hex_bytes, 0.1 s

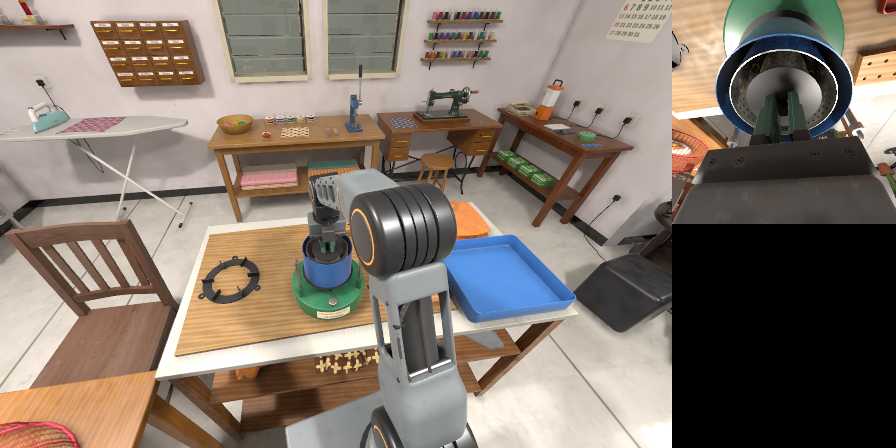R -25 519 524, 0 100 0, 99 0 17, 13. Base. Camera 744, 0 64 76, 100 0 0

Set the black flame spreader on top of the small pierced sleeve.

801807806800800800AD9800800800
